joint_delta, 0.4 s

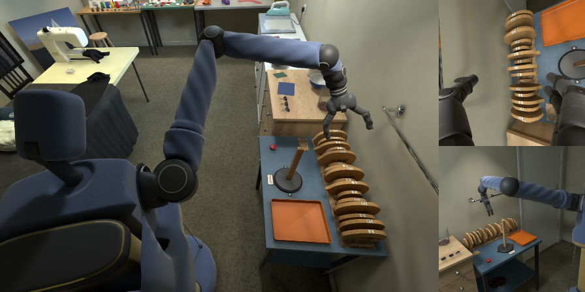R joints 113 20 82 102 49 28 70, 228 -988 383, -44 -32 -84, 37 79 -49, 137, tips 0 -80 176, 15 79 178, -15 79 178. Torso joints 618. Base. Camera -281 -339 1060, 63 -9 -77, -20 -98 -5

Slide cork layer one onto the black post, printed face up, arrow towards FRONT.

R537580569453532374441501t500500500i500500500m500500499 B500500500
